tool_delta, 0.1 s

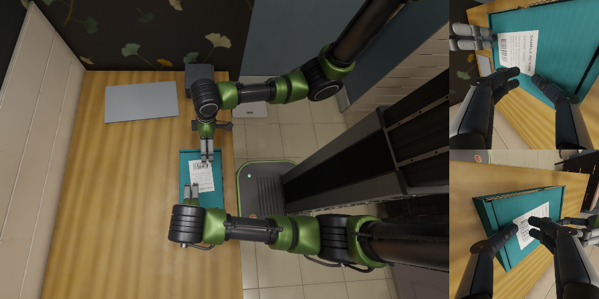R -10 720 227, 4 74 -67, 5 -67 -74, 16, tips 0 -18 146, 12 15 146, -12 15 147. L -53 716 106, -5 74 67, 4 67 -74, 19, tips 0 21 147, 12 -15 146, -12 -15 147. Base. Camera 1675, 6 94 33, 100 -7 0

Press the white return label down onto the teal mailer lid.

R499505490500500500509t500491502i500500500m500500500 L500499490499500499521t500521502i500500500m500501499 B500500500
